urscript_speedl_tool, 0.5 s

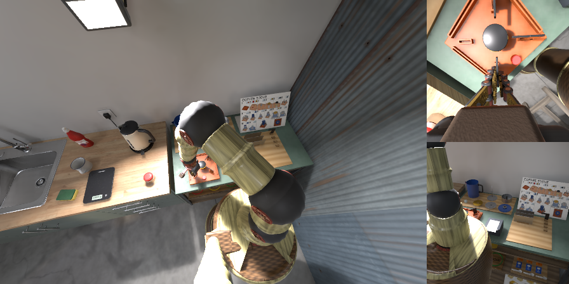R -123 940 299, 1 100 0, 84 -1 -55, 3. Base. Camera 1899, 0 87 50, 100 0 0

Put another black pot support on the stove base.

speedl(in_tool([-0.001, -0.006, 0.024, 0.01, -0.01, 0.00]), a=5)
rq_move(255)
set_base([0.000, 0.000, 0.000])
